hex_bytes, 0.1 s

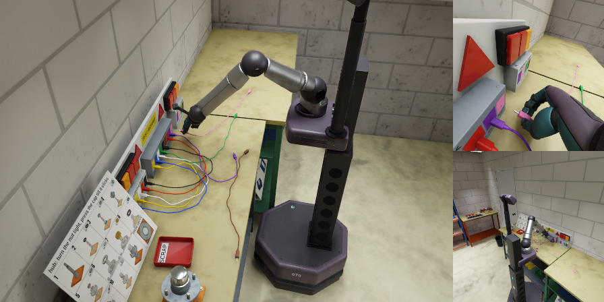R -200 1147 1611, -40 91 7, 16 0 99, 7, tips 15 36 124, 23 58 125, 7 58 125, -10 43 56, -22 42 51. Base. Camera 2070, 0 62 78, 100 0 0

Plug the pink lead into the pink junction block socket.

80780080B7F67FB803FFF800800800800800800800800800800800800800800800800800800
